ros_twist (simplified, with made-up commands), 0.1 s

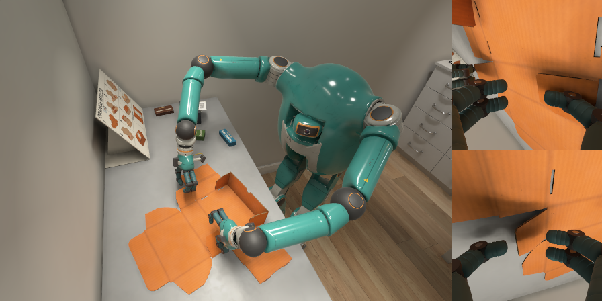R 609 -155 43, 30 26 -92, 9 95 30, 45, tips 0 -32 130, 12 30 131, -12 30 131. L 624 54 38, -2 -72 -69, 28 66 -70, 42, tips 0 29 128, 12 -30 130, -12 -30 130. Base. Camera 906 429 831, -48 -56 -68, -77 64 2

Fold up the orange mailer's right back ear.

right_twist: {linear: {x: 0.006, y: 0.030, z: -0.103}, angular: {x: 0.19, y: -0.02, z: 0.00}}
right_gripper: {position: 0.045}
right_thumb: {thumb_x: 0.000, thumb_y: 0.000, thumb_z: 0.000}
right_index: {index_x: 0.000, index_y: 0.000, index_z: 0.000}
right_middle: {middle_x: 0.000, middle_y: 0.000, middle_z: 0.000}
left_twist: {linear: {x: 0.000, y: 0.000, z: 0.000}, angular: {x: 0.00, y: 0.00, z: 0.00}}
left_gripper: {position: 0.050}
left_thumb: {thumb_x: 0.000, thumb_y: 0.000, thumb_z: 0.000}
left_index: {index_x: 0.000, index_y: 0.000, index_z: 0.000}
left_middle: {middle_x: 0.000, middle_y: 0.000, middle_z: 0.000}
cmd_vel: {linear: {x: 0.000, y: 0.000}, angular: {z: 0.00}}
